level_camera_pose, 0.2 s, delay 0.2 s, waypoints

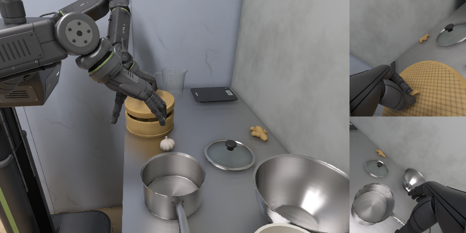R -73 273 478, 0 100 0, 99 0 15, 81, tips 13 -10 103, 18 89 104, 3 90 105, -11 90 102, -24 88 86. L -92 432 936, 9 100 2, -95 9 -31, 1, tips 13 -32 104, 14 -46 106, 3 -46 105, -11 -41 103, -23 -41 92. Camera 570, 1 49 87, 100 -2 0
R482568369500600500599500515081t500500500i500500500m500500500r500500500l500500500 L477608484509600502405509469001t500500500i500500500m500500500r500500500l500500500

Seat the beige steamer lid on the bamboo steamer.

L477612484503600497405502468000t499478491i502516493m501507496r501500500l500499500
